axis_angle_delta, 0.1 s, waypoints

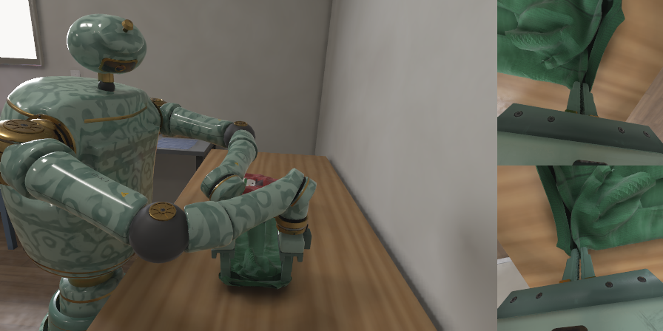R 576 -72 51, -1 4 -100, -19 98 4, 5. L 442 -101 50, 5 3 -100, 20 -98 -2, 3. Base. Camera 600 -697 501, -18 94 -30, 98 21 5

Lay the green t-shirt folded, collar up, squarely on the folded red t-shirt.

right position: -0.1 1.0 1.8; rotation: -0.86 -0.25 -0.44 2.2; gripper: 0.7
left position: -0.2 1.2 1.8; rotation: -0.91 0.06 -0.41 2.0; gripper: 0.1
base: 0.0 0.0 0.0
